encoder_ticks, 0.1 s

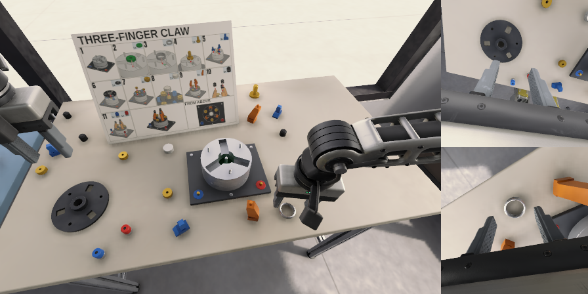R joints 84 50 -111 131 -110 74 -89, 299 -165 48, 0 0 -100, 10 99 0, 61. L joints 99 79 -94 126 94 -93 60, 335 313 193, 0 0 -100, 22 -98 0, 47. Torso joints 470. Base. Head 0 52. Camera 115 0 487, 62 0 -78, 0 -100 0
3002,2611,786,3536,791,2886,1033,61,3174,2949,982,3486,3121,989,2727,47,470,0,0,2048,2047,2636

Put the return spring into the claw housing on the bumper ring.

2992,2602,779,3529,777,2884,1035,61,3174,2947,982,3486,3121,988,2728,47,470,0,0,2048,2048,2636
